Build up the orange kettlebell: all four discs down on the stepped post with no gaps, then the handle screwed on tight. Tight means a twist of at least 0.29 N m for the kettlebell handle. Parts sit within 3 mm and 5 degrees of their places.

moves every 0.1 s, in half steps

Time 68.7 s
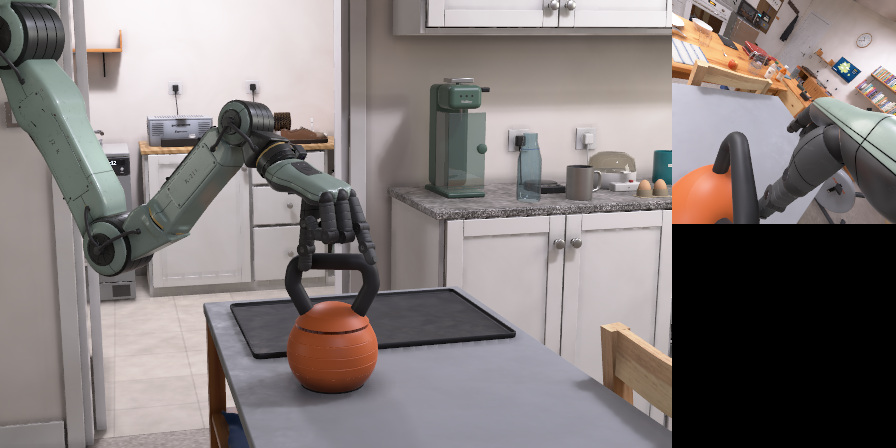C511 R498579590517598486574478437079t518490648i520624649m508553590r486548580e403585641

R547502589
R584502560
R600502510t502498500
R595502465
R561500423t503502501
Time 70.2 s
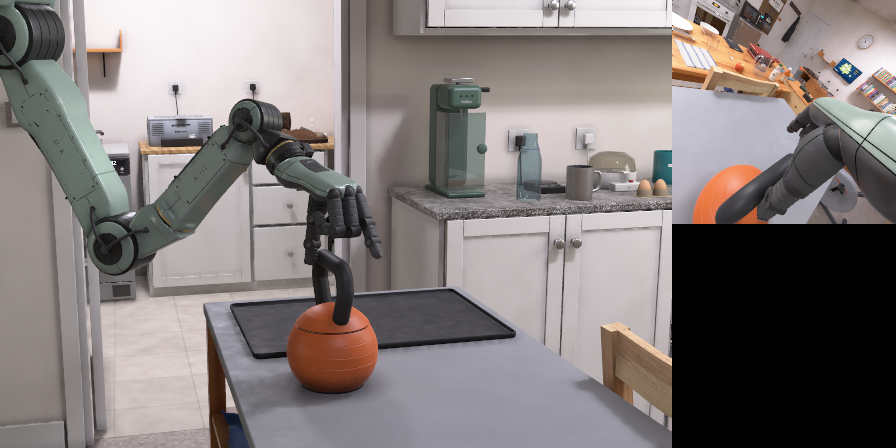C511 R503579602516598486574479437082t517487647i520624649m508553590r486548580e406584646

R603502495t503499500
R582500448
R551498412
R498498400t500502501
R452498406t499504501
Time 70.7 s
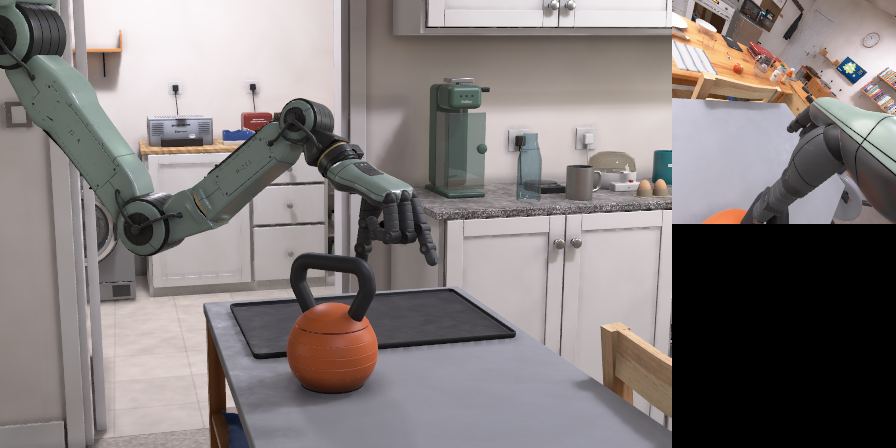C511 R520580588515598487575480436085t522484647i520624649m508553590r486548580e418575638

R414500441t498504501
R395500486t496503501
R408500540t497501500
R436500581
R484502599t499495499
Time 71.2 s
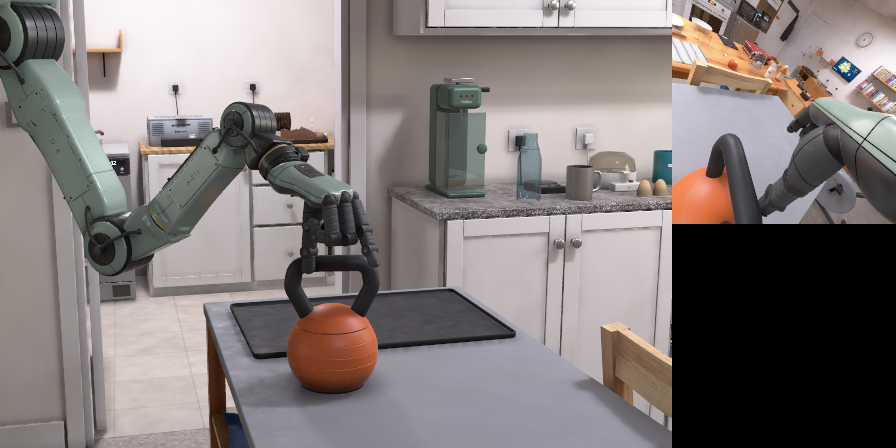C511 R498579589517598486574478437078t518491648i520624649m508553590r486548580e403585641

R531502596t501495499
R574502566t502496499
R599502527t503498500
R597502475
R575500434t503502501
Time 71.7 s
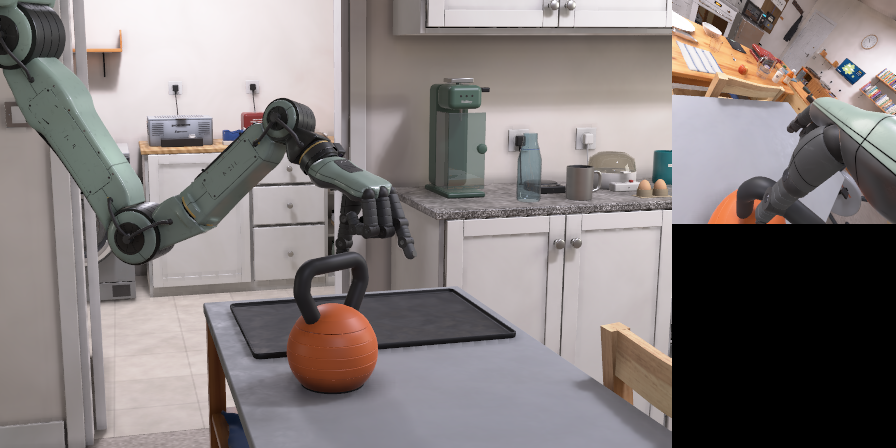C511 R516580601515598486575480437085t519484646i520624649m508553590r486548580e414579645

R528498406t502503501
R480498398
R435500419t499503501
R405500456t498503501
R398500508t497501500
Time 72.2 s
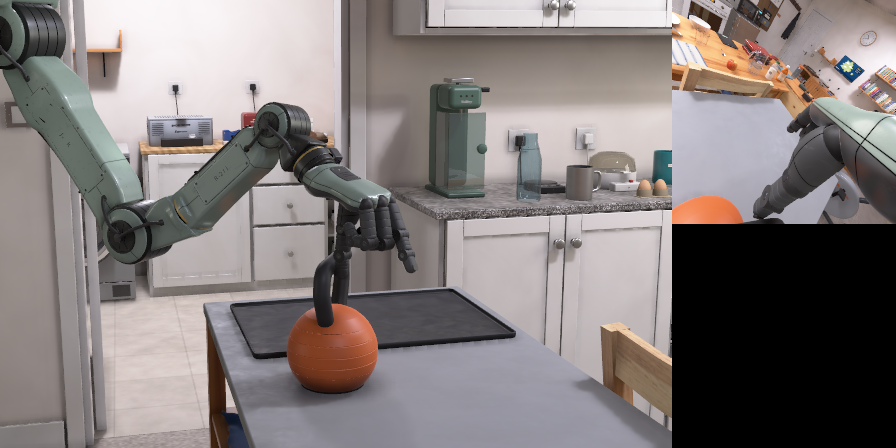C511 R509580580515598487574480436082t521488648i520624649m508553590r486548580e411579636

R413500554t498500500
R448502581t498497499
R488502589t499496499
R519502575
R537502557
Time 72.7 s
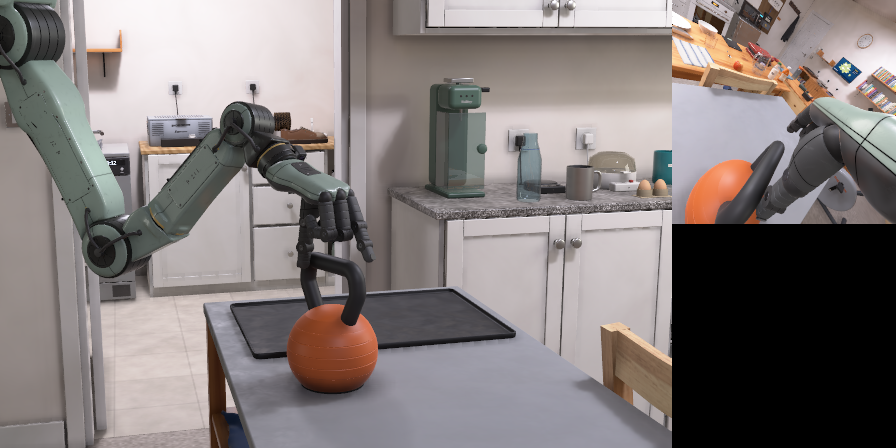C511 R499580599516598486574478437082t519487647i520624649m508553590r486548580e402586645

R541500537
R538500522
R530500512t501500500
R521500506
R512500502
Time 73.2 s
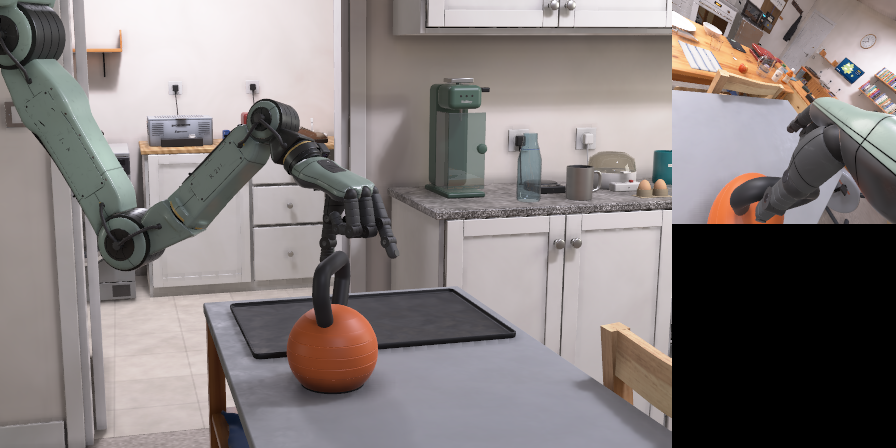C511 R508580605515598486574479436083t519486647i520624649m508553590r486548580e408583647

hold
Rt501501501
hold
Rt502502501
hold
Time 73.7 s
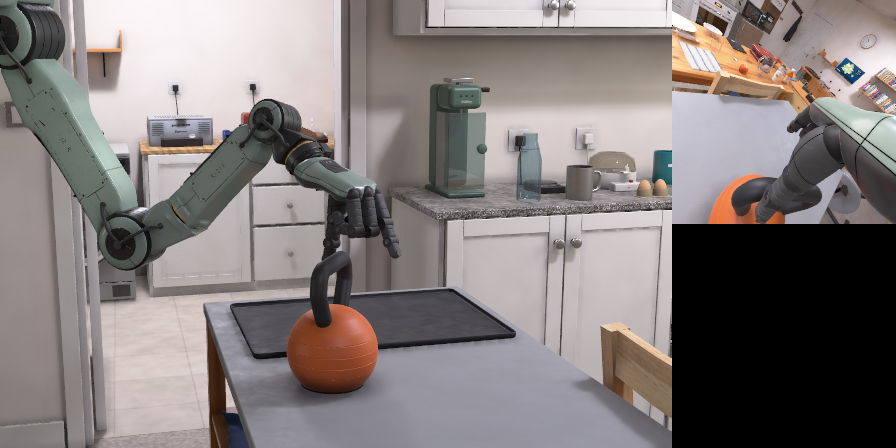C511 R508580605516598486574479437083t519486647i520624649m508553590r486548580e408583647

R500502498
R503502496t501502501
R502502498
hold
hold
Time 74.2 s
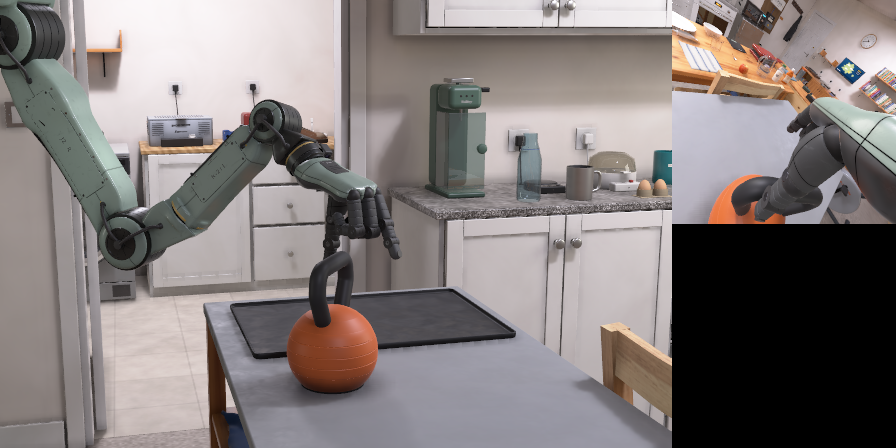C511 R508581605515598487575479437083t520486647i520624649m508553590r486548580e409583647

R509500498
R515500497t500503501
R515500497
R515500499
R513500499t503509503
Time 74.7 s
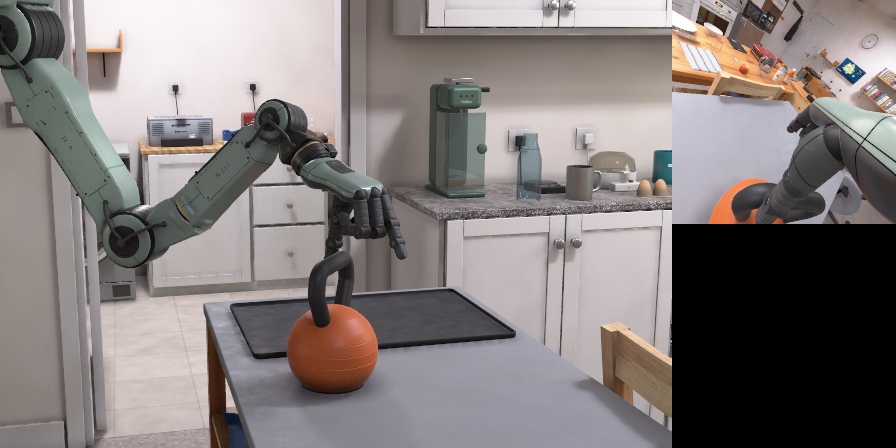C511 R511580605515598487575480437088t517481645i520624649m508553590r486548580e410582647

R513500499t504511504
R511500498t505512504
R511500496t506514505
R513500497t506516505
R513500497t507517506
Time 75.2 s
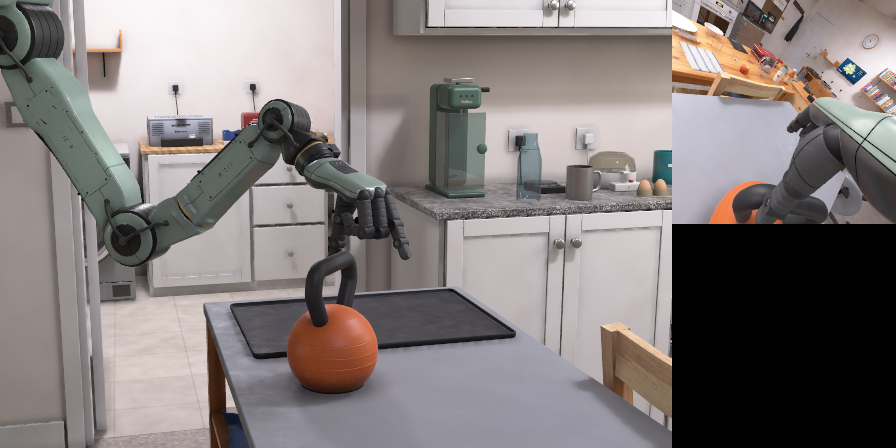C511 R512581604515598487575480437089t517480645i520624649m508553590r486548580e411581646

R513500497t507519506
R513500495t508520506
R515500495t508521507
R515500495t508522507
R515500495t508524507
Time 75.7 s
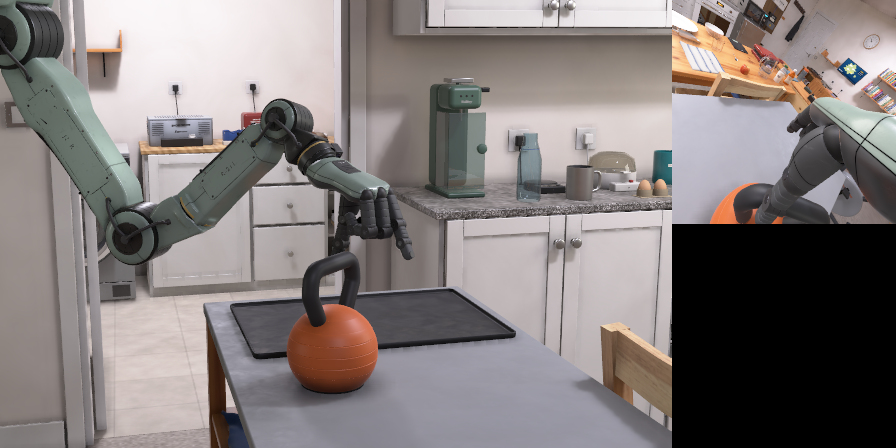C511 R513580604515598487575480437088t517481645i520624649m508553590r486548580e412581646

R515502495t509525507
R516502493t509526507
R516500493t509527507
R516500493t509528507
Rt509529507
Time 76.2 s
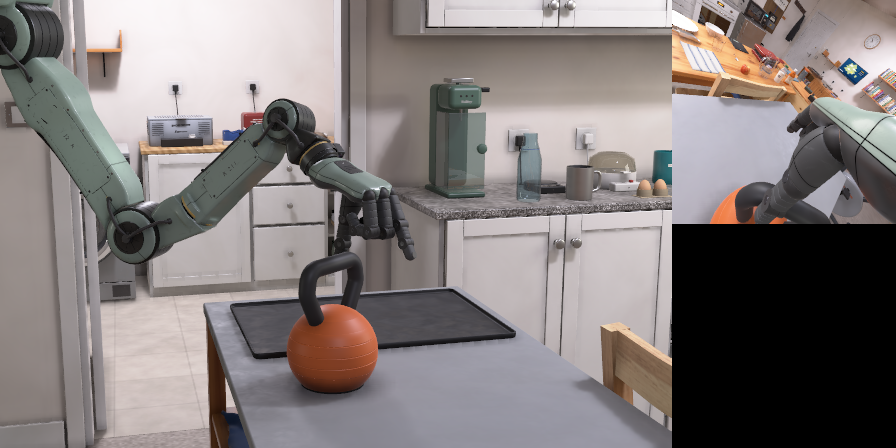C511 R514581604515598487575481437087t519482646i520624649m508553590r486548580e413580646

Rt509530507
Rt509530507
Rt509530507
hold
Rt509529506
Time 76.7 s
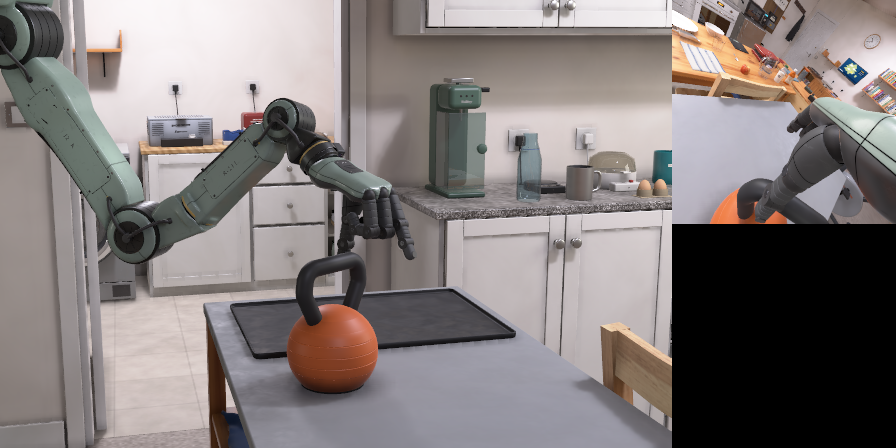C511 R514580604515598487575481437082t520487647i520624649m508553590r486548580e413580646

R513502495
Rt508527505
hold
R505498497t507526504
R496494501
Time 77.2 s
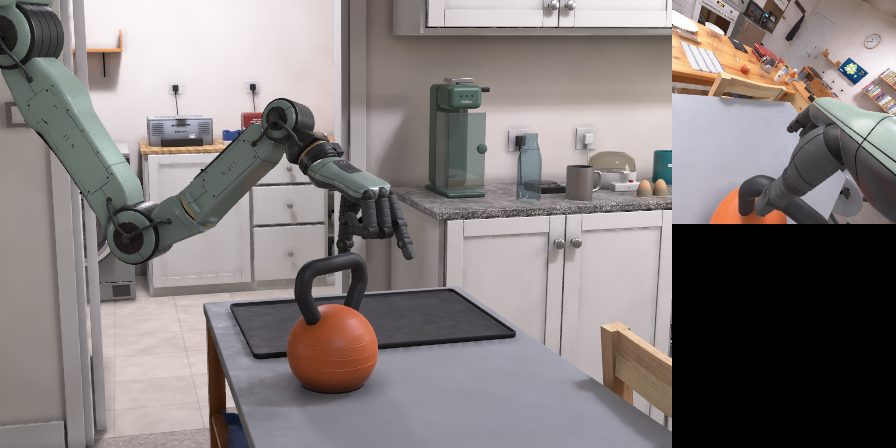C511 R513580604515598487575480437077t522492649i520624649m508553590r486548580e413580646

R493476503t506523504
R491450502t505519503
R485434503t501516502
R476436505t497498500
R465440511t494481497
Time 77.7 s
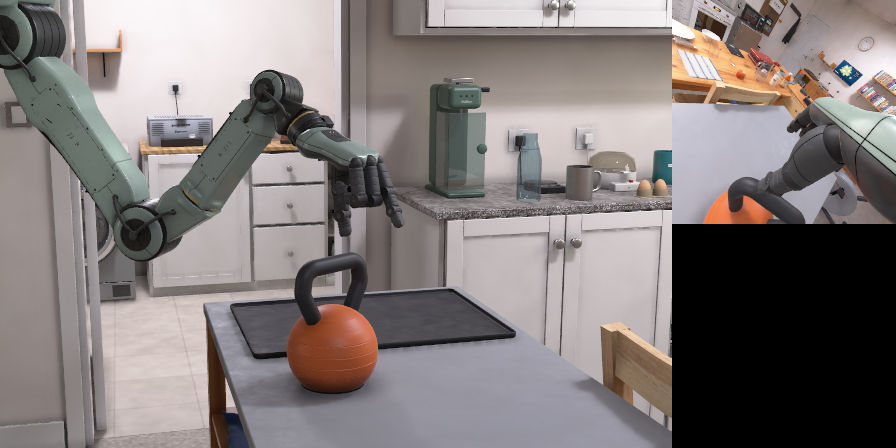C511 R508566605516598486574479437062t525507652i520624649m508553590r486548580e415579645

R456452517t494478496
R458470518t496484496
R469486512
R483496505t499497499
hold
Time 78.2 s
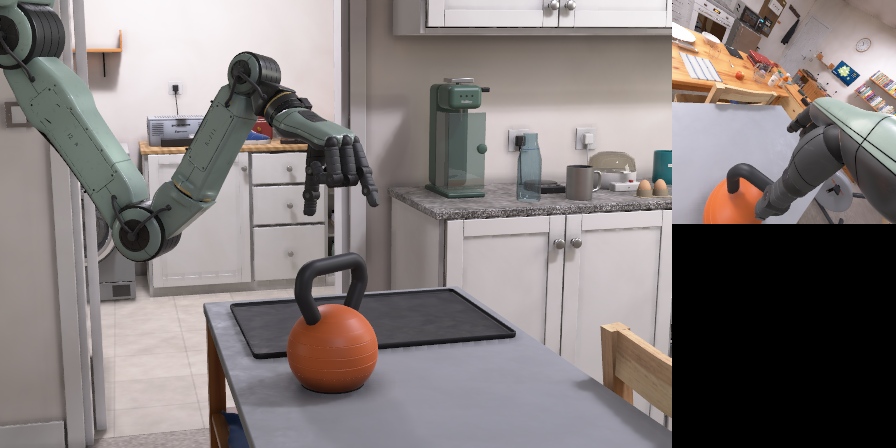C511 R500561608516598486574479437082t520487648i520624649m508553590r486548580e415579646

hold
hold
hold
hold
hold
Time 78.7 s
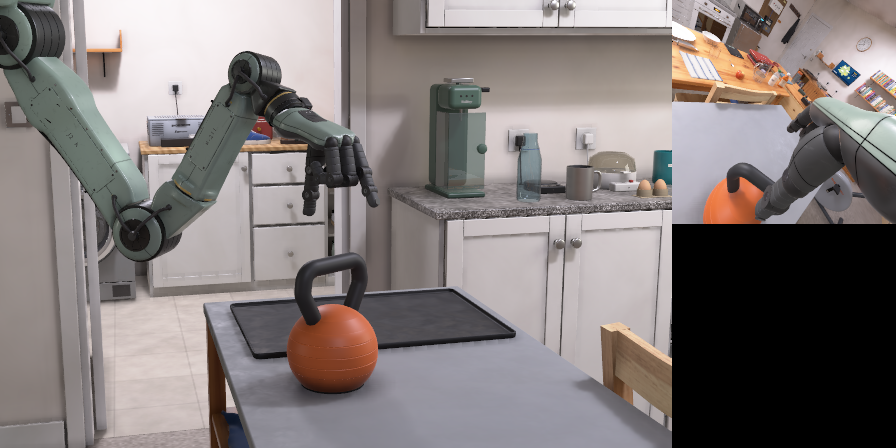C511 R500561608516598486574479437082t520487648i520624649m508553590r486548580e415579646

hold
hold
hold
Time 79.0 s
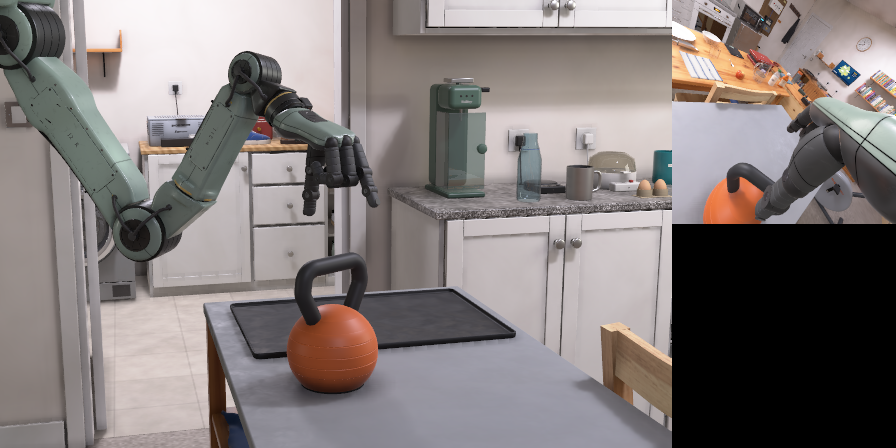C511 R500561608516598486574479436082t520487648i520624649m508553590r486548580e415579646

hold
hold
hold
hold
hold
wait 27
done
